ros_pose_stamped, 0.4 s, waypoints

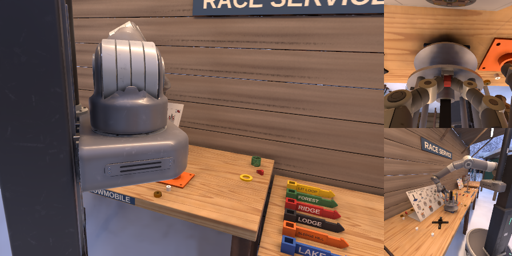R 217 569 126, -34 -39 -85, 72 -69 3, 7, tips 0 -17 175, 30 95 176, 0 13 178, -30 95 176. Base. Camera -21 -505 496, 38 88 -27, 92 -38 5
pose: {position: {x: 0.2174, y: 0.5689, z: 0.1258}, orientation: {x: 0.887, y: 0.375, z: -0.244, w: 0.118}}
gripper: {position: 0.0067}
thumb: {thumb_x: 0.0000, thumb_y: -0.0174, thumb_z: 0.1754}
index: {index_x: 0.0303, index_y: 0.0950, index_z: 0.1759}
middle: {middle_x: 0.0000, middle_y: 0.0126, middle_z: 0.1776}
ring: {ring_x: -0.0303, ring_y: 0.0952, ring_z: 0.1759}
base: {forward: 0.0000, left: 0.0000, turn_left: 0.000}

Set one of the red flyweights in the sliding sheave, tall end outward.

pose: {position: {x: 0.2174, y: 0.5686, z: 0.1252}, orientation: {x: 0.887, y: 0.375, z: -0.243, w: 0.118}}
gripper: {position: 0.0106}
thumb: {thumb_x: 0.0000, thumb_y: -0.0197, thumb_z: 0.1754}
index: {index_x: 0.0303, index_y: 0.0947, index_z: 0.1760}
middle: {middle_x: 0.0000, middle_y: 0.0151, middle_z: 0.1778}
ring: {ring_x: -0.0303, ring_y: 0.0949, ring_z: 0.1760}
base: {forward: 0.0000, left: 0.0000, turn_left: 0.001}
